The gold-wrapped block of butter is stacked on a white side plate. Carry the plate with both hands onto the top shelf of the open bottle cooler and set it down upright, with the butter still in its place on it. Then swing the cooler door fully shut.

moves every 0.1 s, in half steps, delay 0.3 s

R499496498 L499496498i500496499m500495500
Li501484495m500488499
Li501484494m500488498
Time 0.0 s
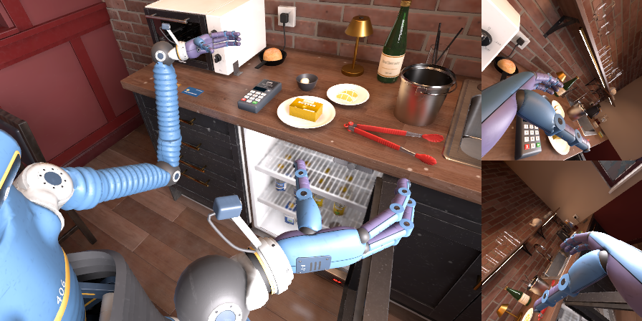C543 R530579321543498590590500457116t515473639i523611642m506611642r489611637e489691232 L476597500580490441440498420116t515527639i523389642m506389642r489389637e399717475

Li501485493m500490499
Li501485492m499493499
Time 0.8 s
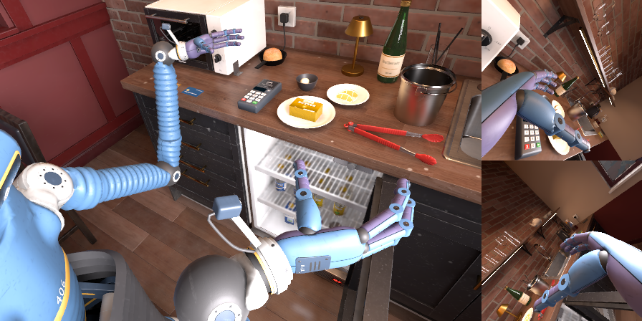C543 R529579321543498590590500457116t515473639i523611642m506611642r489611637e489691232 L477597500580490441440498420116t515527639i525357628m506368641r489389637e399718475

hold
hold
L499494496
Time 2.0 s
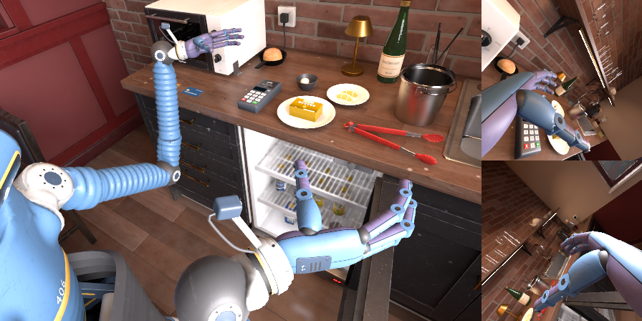C543 R530579321543498590590500457116t515473639i523619640m506618642r489611637e489691232 L476596500580490441440498420116t515527639i525357627m505367641r489389637e399717475

Ri501513492m500505500
Ri501508495m500505500
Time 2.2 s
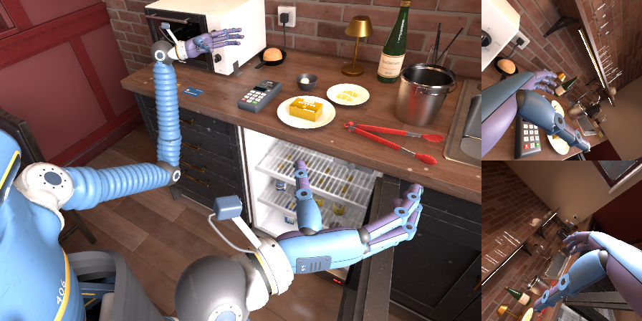C543 R530579321543498590590500457116t515473639i524627636m505623641r489611637e489691232 L476596500580490441440498420116t515527639i525357627m505367641r489389637e399717475

Rm500504500
hold
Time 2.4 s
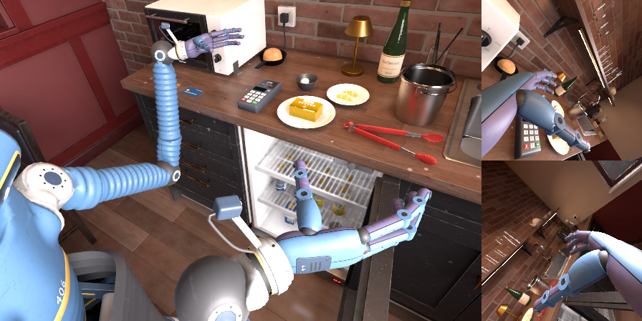C543 R530579321543498590590500457116t515473639i525640629m505628641r489611637e489691232 L476596500580490441440498420116t515527639i525357627m505367641r489389637e399717475

Rm500501500
hold
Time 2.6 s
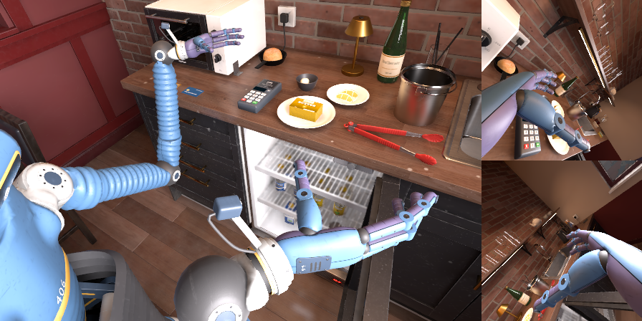C543 R530579321543498590590500457116t515473639i525643627m505633641r489611637e489691232 L476596500580490441440498420116t515527639i525357627m505367641r489389637e399717475

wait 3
R497494495
R495494495
hold
hold
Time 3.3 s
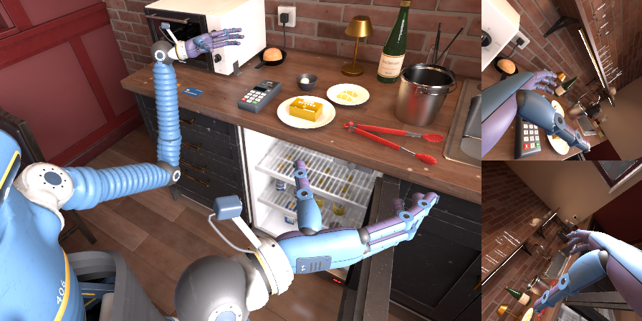C543 R530579321543498590590500457116t515473639i525643627m505633641r489611637e489691232 L476597500580490441440498420116t515527639i525357627m505367641r489389637e399717475

hold
R500500508500498500500 L500500490502498499500
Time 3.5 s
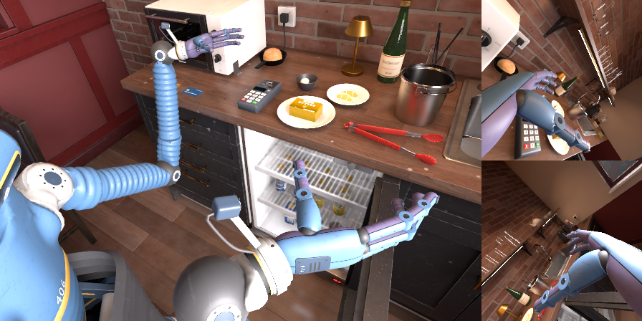C543 R529578321543498590590500457116t515473639i525643627m505633641r489611637e489691232 L476596500580490441440498420116t515527639i525357627m505367641r489389637e399717475

R503506521498494501500 L505508481505496497500
R508514543493490502500 L510520467512490495500
R511522563489486503500 L513528454516486494500
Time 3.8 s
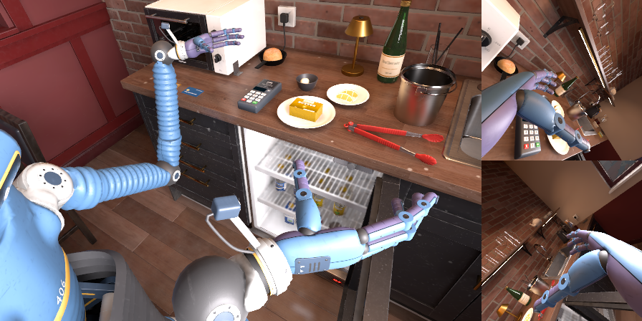C543 R529578321543498590590500457116t515473639i525643627m505633641r489611637e489691232 L476597500580490441441498420116t515527639i525357627m505367641r489389637e399718475

R514528584487482503500e507500531 L517536440518482492500
R516532593486478505500e508498535 L521542433521482491500
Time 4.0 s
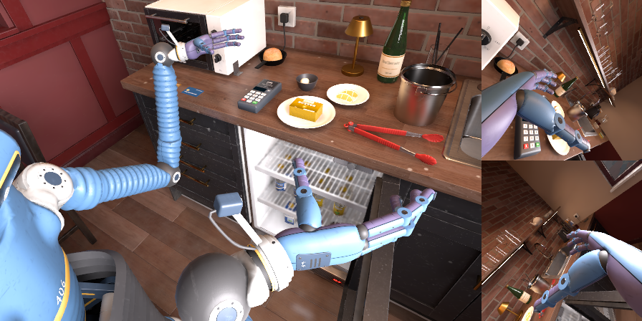C543 R530580324541499591591500459116t515473639i525643627m505633641r489612637e490691234 L477598498581490443442501418116t515527639i525357627m505367641r489388637e398721472

R519534597484478504500e508498541 L521544431523482491500
R518534601485478502500e507496545 L523544432523480491500
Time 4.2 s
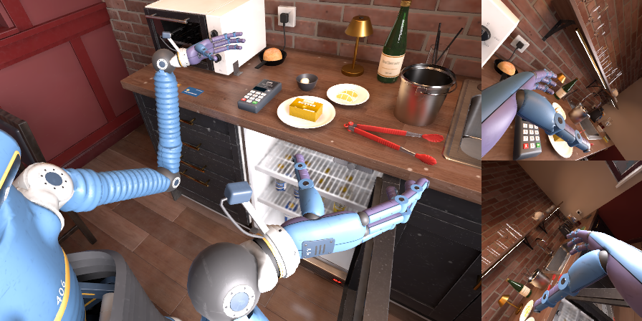C543 R531583333535504594594499465116t515473639i525643627m505633641r489612637e491691237 L479602493584492447447507415116t515527639i525357627m505367641r489388637e398727467

R518534601485478502500 L521544431523480491500
R518536601483478502500 L523544432524482494500
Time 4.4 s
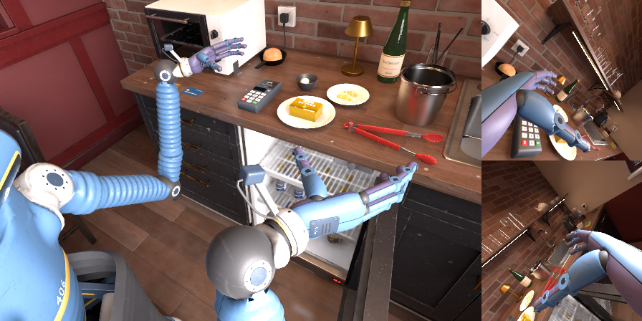C543 R533587343527510596596500473116t515473639i525643627m505633641r489612637e492690242 L482608486588493453454516413116t515527639i525357627m505367641r489388637e397733460

R520536602484476500500 L524542436523482498500
R520534604486476499500 L525540442520484501500
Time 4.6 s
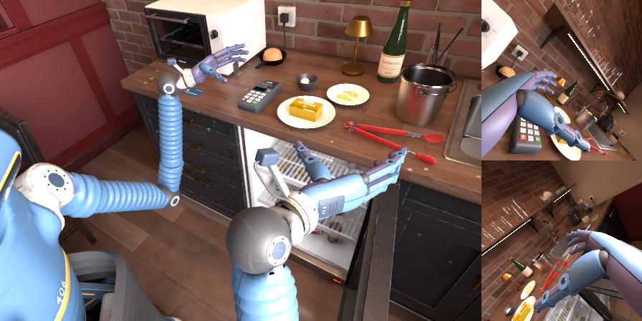C543 R535592355519516597598499481116t515473639i525643627m505633641r489612637e493689247 L484613479591494459462525411116t515527639i525357627m505367641r489388637e396740452

R521538600486476497500e507488545 L526532455513488505500
R519542597487474495500 L529524468507490512500
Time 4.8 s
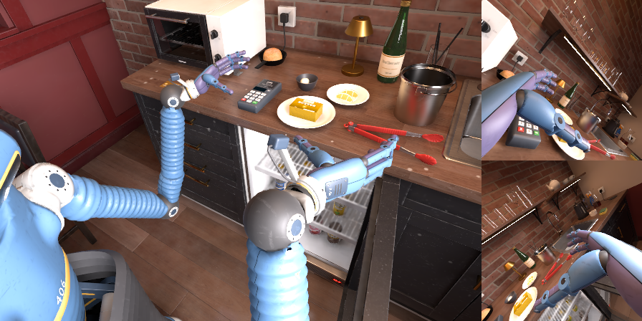C543 R537596366511522597599499489116t515473639i525643627m505633641r489612637e494688252 L487618473594496465468534411116t515527639i525357627m505367641r489388637e395745445

R520546596489472493500e503490540 L531516481501492521500
R520548596490472491500e510472519 L533510492498494526500
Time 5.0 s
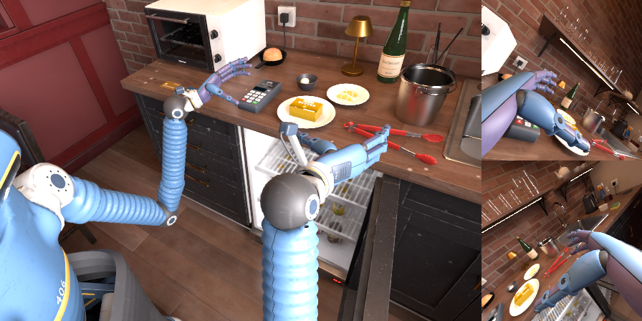C543 R539601377502527596600498498116t515473639i526643627m505633641r489612637e495686257 L490623467596499470473539412116t515527639i525357627m505367641r489388637e395748440

R520548594492472492500e513462515 L533506498495494528500
R523550592492472492500e514454518 L536510496495494530500
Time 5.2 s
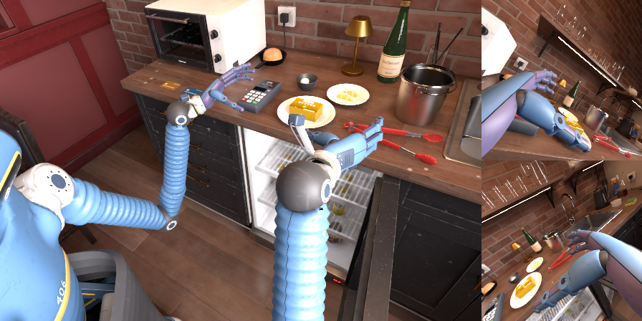C543 R540606388493532595600496509116t515473639i526643627m505633641r489612637e495685262 L493626465596505474474540412116t515527639i525357627m505367641r489388637e397747439

R522548596492472490500e511458540 L538508497495492530500
R522546596493472488500e505472565 L538506497495492528500
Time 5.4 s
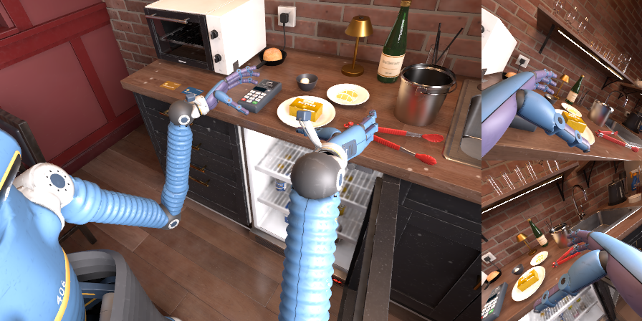C543 R542612398484536592598493520116t515473639i526643627m505633641r489612637e497680263 L497628464596514476473536411116t515527639i525357627m505367641r489388637e401744442

R521550598492470490500e497484586 L538508497493492527500
R519550597494470490500e493484597 L538508497493490527500
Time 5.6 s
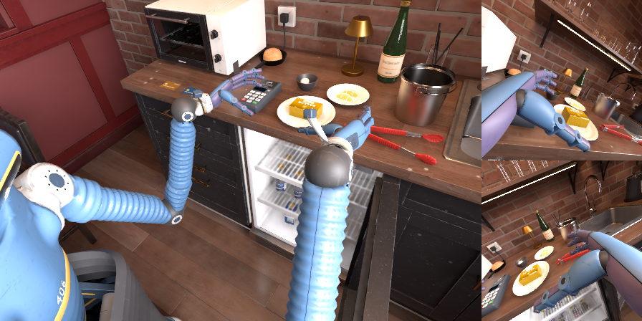C543 R544618409475540588595491530116t515473639i526643627m505633641r489612637e498675266 L501630464595523478471531409116t515527639i525357627m505367641r489388637e405739445

R517542591497474489500 L534504496496490526500
R514534578496478491500 L530502495497492522500
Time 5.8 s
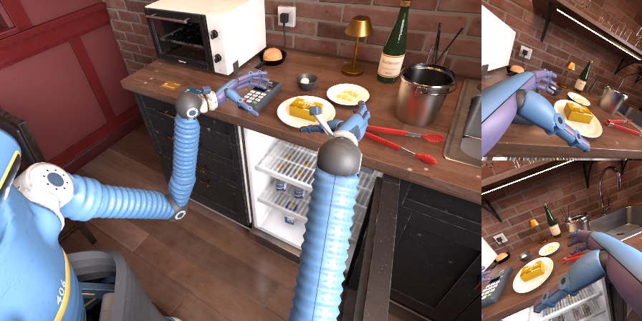C543 R546624419467543584591489541116t515473639i526643627m505633641r489612637e498673275 L505631464593532480471526408116t515527639i525357627m505367641r489388637e410735447

R507524553498486493500 L520500495498494516500
R504512532499492496500 L513500497498496510500
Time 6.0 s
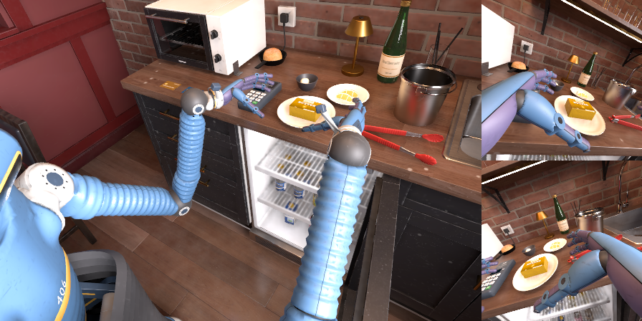C543 R548630429460546579585487551116t515473639i526643627m505633641r489612637e497671285 L510633465590541483473520406116t515527639i525357627m505367641r489388637e414731449

R501502513
hold
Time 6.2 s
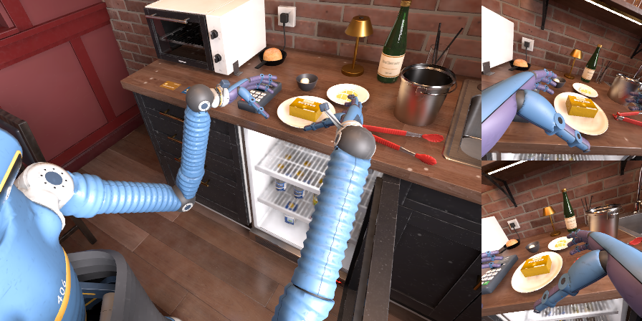C543 R550634437455549575580485558116t515473639i526643627m505633641r489612637e496669292 L513634464587547485474517405116t515527639i525357627m505367641r489388637e417728450

hold
hold
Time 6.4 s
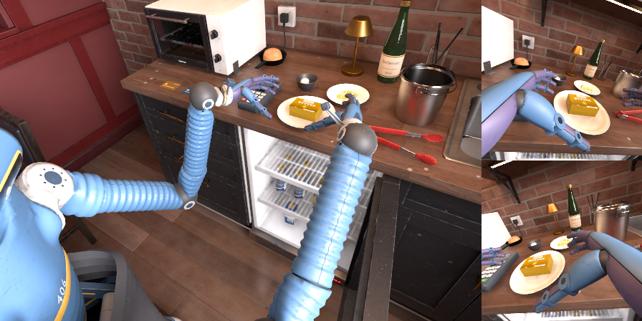C543 R550635440454550573578485560116t515473639i526643627m505633641r489612637e496669295 L514635464586549485475516405116t515527639i525357627m505367641r489388637e418727450

hold
hold
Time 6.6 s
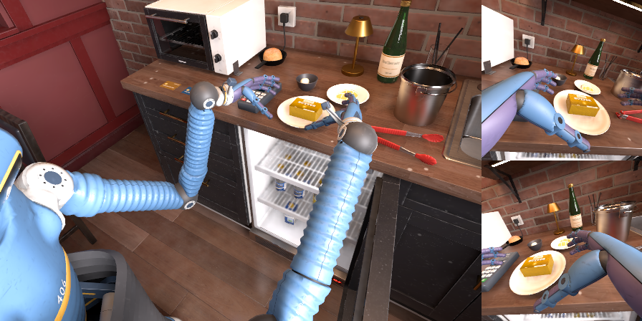C543 R550635440454550573579484560116t515473639i526643627m505633641r489612637e496669295 L514635464586549485475516405116t515527639i525357627m505367641r489388637e418727450

R501494496
hold
hold
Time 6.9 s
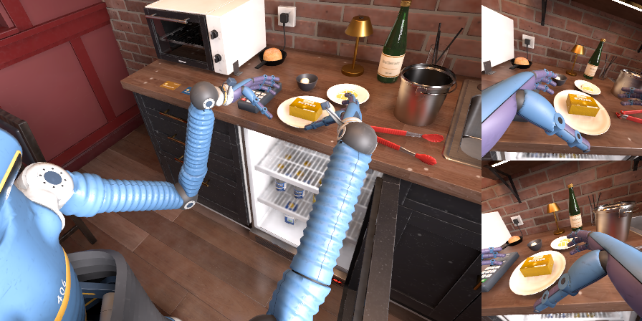C543 R550635440454550574579484560116t515473639i526643627m505633641r489612637e496669295 L514635465586549485475516405116t515527639i525357627m505367641r489388637e418727450

hold
R499502504e500492508 L501502502
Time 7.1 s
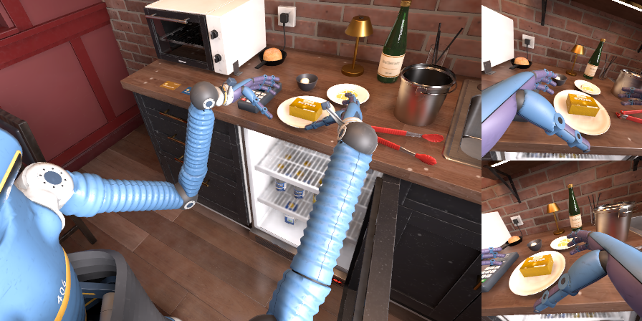C543 R550635440454550574579484560116t515473639i526643627m505633641r489612637e496668295 L514635464586549485474516405116t515527639i525357627m505367641r489388637e418727450

R501510513e502486509 L506510510500502500500
R506522524500498500500e501478515 L513522522
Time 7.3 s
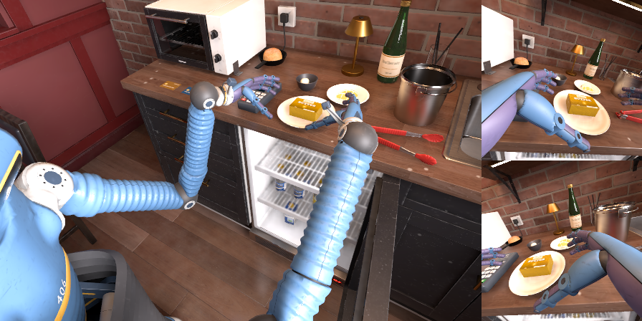C543 R550635440454550574579484560116t515473639i526643627m505633641r489612637e496668295 L514635464586549485474516405116t515527639i525357627m505367641r489388637e418727450

R510536535e501472521 L519534531500502500500
R511540538e499470520 L523540532500504500500
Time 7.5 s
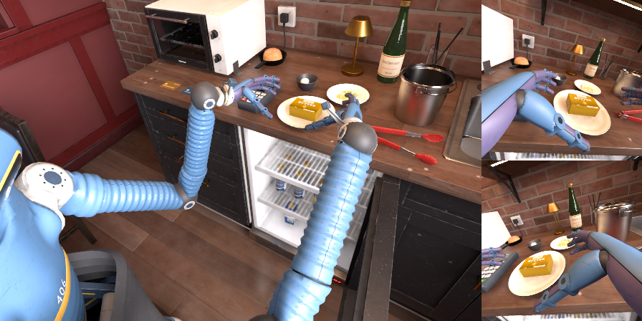C543 R551636441454550574579484560116t515473639i526643627m505633641r489612637e496667295 L515636466586550485474516405116t515527639i525357627m505367641r489388637e417728450

R506542532e499476520 L520544528
R500536525e499484514 L517538515
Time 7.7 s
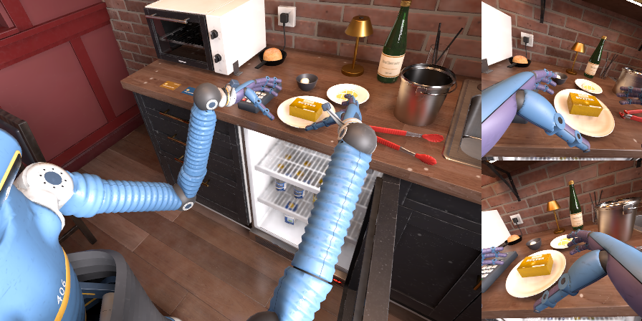C543 R552640445453550573578485561116t515473639i526643627m505633641r489612637e496664296 L517640469585550484473516405116t515527639i525357627m505367641r489388637e415730450

R492526517e500488508 L516528502
R486516513500502498500e499490506 L520516493502498500500
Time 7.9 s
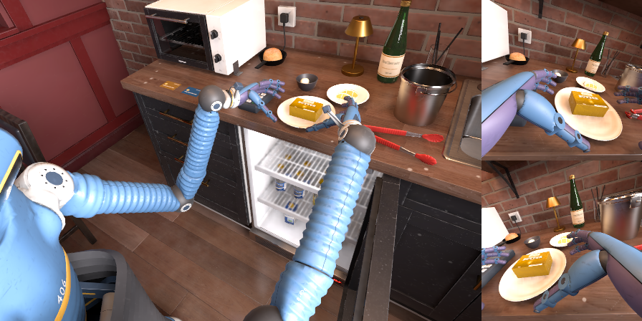C543 R553645449453550573578485561116t515473639i526643627m505633641r489612637e497661297 L519645472585550483472515405116t515527639i525357627m505367641r489388637e412732450

R482504516500504498500e498488508 L521504491
R481498518e499486514 L521496489500496500500
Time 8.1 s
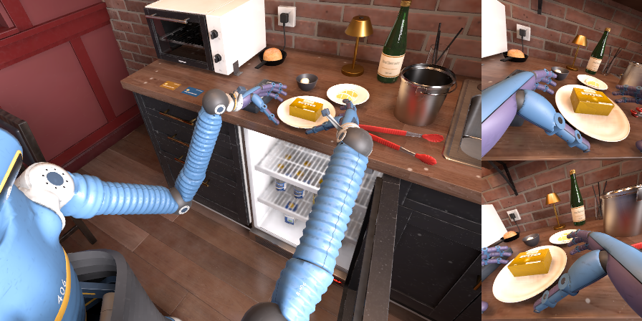C543 R553649452453550573578485561116t515473639i526643627m505633641r489612637e497659297 L521649473585550483472515405116t515527639i525357627m505367641r489388637e411734448

R482498516500504500500e501486513 L523496489
R482490514e499482512 L523490489
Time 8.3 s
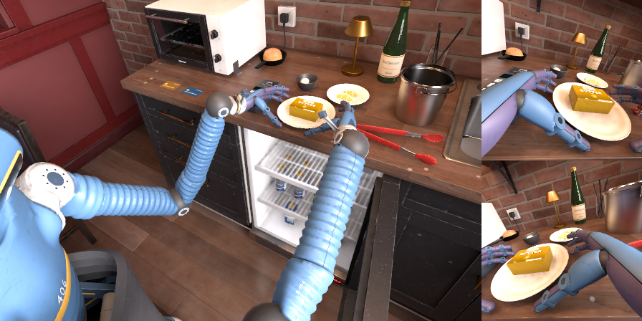C543 R551650454454550574579484560116t515473639i526643627m505633641r489612637e497657296 L524650472585550484472516405116t515527639i525357627m505367641r490388637e411734447

R483482510500502500500e499478512 L517484490500498498500
R482470506m500498500e499480512 L509472488m500501500
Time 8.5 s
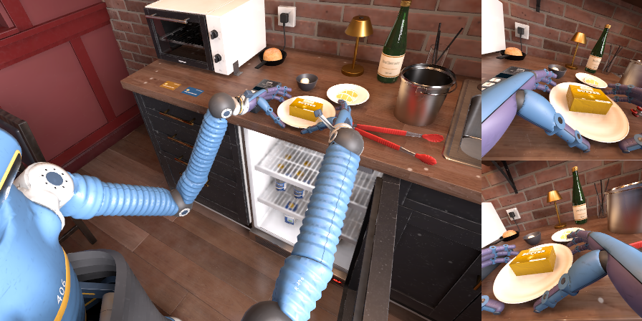C543 R550650455455550574579484559116t515473639i526643627m505633641r489612637e497657296 L526650472585550485474516405116t515527639i525357627m505367641r489388637e412734447

R482462500t500499500r503495501e500484510 L504462484r503505501
R483452496r503493502 L500452484r503507502
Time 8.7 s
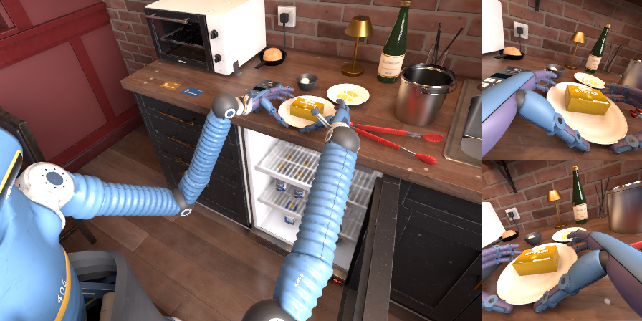C543 R549649457456550575580484558116t515473638i526643627m506634640r486615636e498652296 L528649471585550486475516404116t514528638i525357627m505367640r487385637e415733446

R483450494m500501500 L496450484
R483460494t500502501 L495462486t501499501
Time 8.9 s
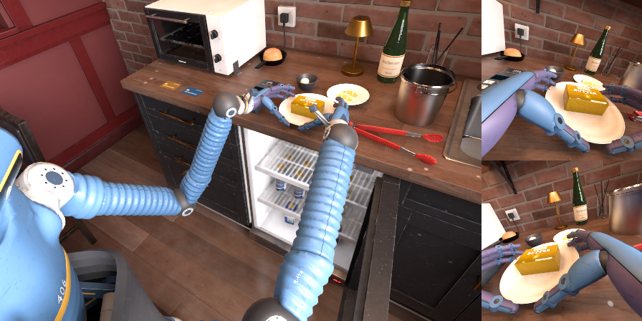C543 R548647457456550575580484557116t514472638i526643627m506632640r486616636e498651296 L529647470586550486475516404116t514528638i525357627m505367640r486384636e416732446

R487472495m499502500 L497474489
R490482500 L500484492
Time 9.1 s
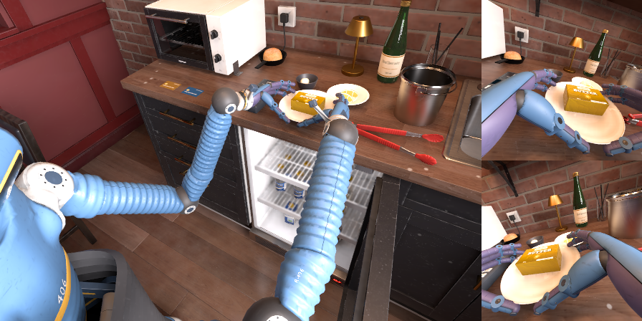C543 R547642456457550575581484557116t514470637i526643627m506632640r486615637e499647294 L528641469586550486476516404116t514529638i525357627m506368640r486385637e420728446

hold
hold
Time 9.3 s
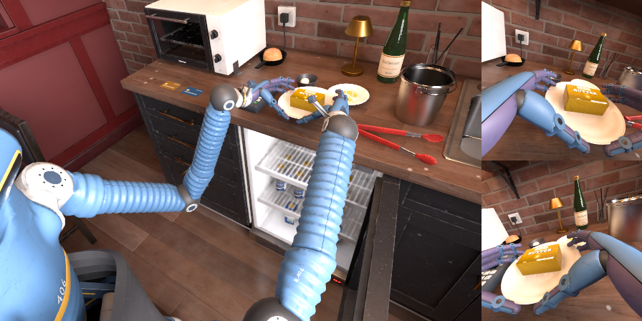C543 R546639455456550575580484557116t513471638i526643627m506633640r486616637e499646293 L527639468586550486476516404116t514529638i525357627m506368640r486385637e422727447

hold
R486494490500502500500 L497494487500504500500
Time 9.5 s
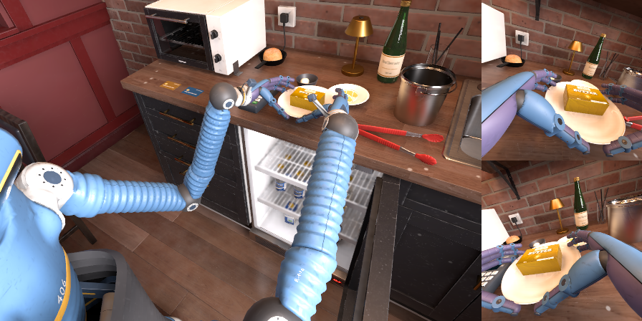C543 R546639456456550575580484557116t513471638i526643627m506633641r485616637e499646294 L528639468586550486476516404116t514529638i525357627m506367640r486385637e422727447

R478496480500506500500 L491498479500508500500
R467498465502510499500 L483500469502514500500
R458502455502514499500e516470428 L477502461502520499500
